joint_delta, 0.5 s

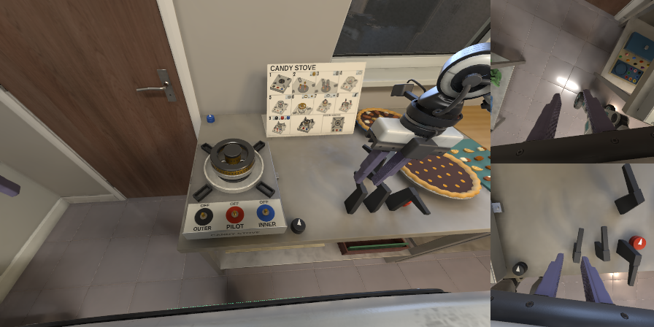R joints 106 75 -98 119 -83 94 -124, 375 -343 144, 0 0 -100, -21 -98 0, 34. L joints 117 89 -91 112 101 -114 -122, 330 450 228, 0 0 -100, 54 -84 0, 44. Torso joints 387. Base. Camera 147 -6 493, 65 -5 -76, -7 -100 0

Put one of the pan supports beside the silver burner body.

R485522493507480490476500 L500500500500500500500500 B500500500
